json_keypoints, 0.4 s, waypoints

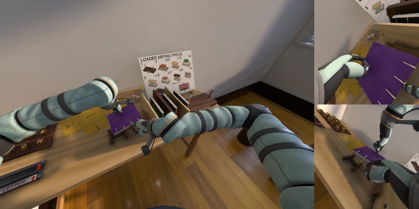R 430 17 908, 4 19 -98, 84 53 14, 0, tips 27 66 80, 24 91 102, 5 34 53. L 521 112 939, -17 -3 -99, -97 -20 17, 0, tips 28 -65 80, 24 -94 101, 5 -34 54. Base. Head -8 32. Camera 182 -12 1317, 72 -12 -68, -14 -99 3
{"right": {"points": [424.8, -5.9, 1026.0, 421.6, 11.6, 906.9, 438.4, 22.2, 909.7], "thumb": [27.3, 66.0, 79.6], "index": [24.1, 91.5, 102.2], "middle": [4.8, 34.1, 53.3]}, "left": {"points": [541.3, 115.9, 1057.3, 511.7, 110.2, 940.8, 531.0, 114.1, 937.4], "thumb": [27.6, -65.3, 79.5], "index": [23.6, -94.2, 100.6], "middle": [4.5, -33.9, 53.8]}, "base": [0.0, 0.0, 0.000], "head": [-0.140, 0.559]}

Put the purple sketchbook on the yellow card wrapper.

{"right": {"points": [426.8, -5.5, 1026.7, 424.0, 12.1, 907.6, 440.8, 22.6, 910.5], "thumb": [28.1, 65.3, 79.9], "index": [25.1, 105.4, 95.4], "middle": [4.8, 34.1, 53.2]}, "left": {"points": [540.1, 114.4, 1056.8, 509.9, 108.6, 940.4, 529.3, 112.3, 936.9], "thumb": [27.6, -65.2, 79.5], "index": [25.6, -81.0, 104.7], "middle": [4.5, -34.0, 53.7]}, "base": [9.7, 5.3, 0.040], "head": [-0.138, 0.558]}
